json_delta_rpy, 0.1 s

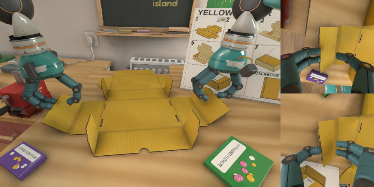R 529 -209 41, -1 9 -100, -8 99 9, 33, tips 0 -22 126, 12 28 130, -12 28 131. L 496 217 40, 1 -9 -100, 8 -99 9, 35, tips 0 29 130, 12 -23 129, -12 -23 129. Base. Head 0 32. Camera 195 0 266, 85 0 -53, 0 -100 0

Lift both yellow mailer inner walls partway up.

{"right": {"position": {"x": 0.4, "y": -0.9, "z": 8.0}, "grip": 0.29, "thumb": {"thumb_x": 0.0, "thumb_y": -1.6, "thumb_z": 0.8}}, "left": {"position": {"x": -0.4, "y": 3.0, "z": -2.0}, "rotation": {"roll": -0.6, "pitch": 0.0, "yaw": 0.0}, "grip": 0.28, "index": {"index_x": 0.0, "index_y": -0.6, "index_z": 1.1}, "middle": {"middle_x": 0.0, "middle_y": -1.7, "middle_z": 0.2}}}
